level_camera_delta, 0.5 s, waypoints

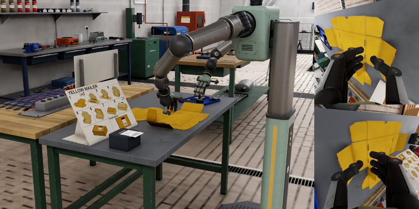R 277 545 2438, -37 78 -50, -33 -61 -72, 16, tips 0 -18 145, 23 16 147, 0 16 146, -23 16 146. L 74 548 2064, 21 79 58, -43 61 -67, 16, tips 0 18 145, 23 -16 146, 0 -16 147, -23 -16 147. Base. Camera 661, 0 24 97, 100 0 0

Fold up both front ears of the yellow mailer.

R553541458511501498501t500500500i500500500m500501500r500500500 L563543477493500508501t500500500i500500500m500500500r500500499 B499500500
